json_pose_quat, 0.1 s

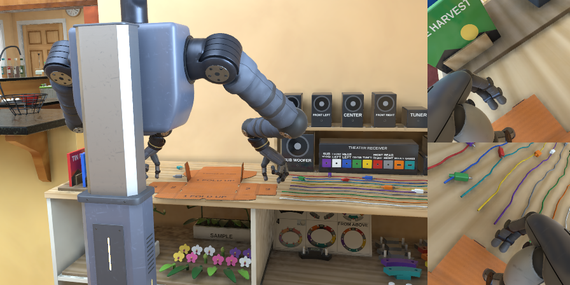R 591 -294 42, 11 15 -98, 19 -97 -13, 33, tips 15 23 124, 24 71 125, 6 71 125, -10 40 66, -21 39 59. L 552 190 44, 14 -13 -98, -3 -99 13, 34, tips 15 -22 124, 24 -71 125, 6 -71 125, -10 -40 66, -22 -39 59. Base. Camera -1089 -504 479, 95 25 -17, 25 -97 -3
{"right": {"position": [0.591, -0.294, 0.042], "rotation": [0.071, -0.991, -0.091, -0.064], "gripper": 0.033, "thumb": [0.015, 0.023, 0.124], "index": [0.024, 0.071, 0.125], "middle": [0.006, 0.071, 0.125], "ring": [-0.010, 0.040, 0.066], "little": [-0.021, 0.039, 0.059]}, "left": {"position": [0.552, 0.190, 0.044], "rotation": [0.064, 0.996, -0.009, 0.069], "gripper": 0.034, "thumb": [0.015, -0.022, 0.124], "index": [0.024, -0.071, 0.125], "middle": [0.006, -0.071, 0.125], "ring": [-0.010, -0.040, 0.066], "little": [-0.022, -0.039, 0.059]}, "base": [0.000, 0.000, 0.000]}

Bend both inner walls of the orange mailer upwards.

{"right": {"position": [0.589, -0.301, 0.035], "ring": [-0.010, 0.040, 0.067]}, "left": {"position": [0.548, 0.197, 0.037], "rotation": [0.064, 0.996, -0.009, 0.068], "ring": [-0.010, -0.040, 0.067], "little": [-0.020, -0.039, 0.059]}}
